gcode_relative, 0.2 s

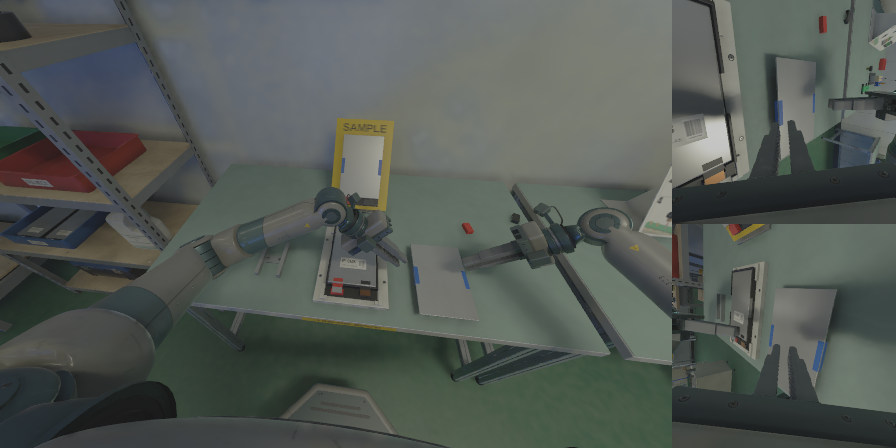R 507 -313 100, 1 73 -68, 0 -68 -73, 13. L 497 -124 100, 0 -72 -69, 12 -68 72, 13. Base. Camera 134 7 624, 67 8 -74, 12 -99 0

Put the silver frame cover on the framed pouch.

T1 G91 G1 X-4.6 Y-23.3 Z-10.6 A1.8 B-0.3 C0.4 S13.4
T2 G91 G1 X1.6 Y-22.9 Z-11.0 A-1.6 B-2.4 C-2.3 S13.3
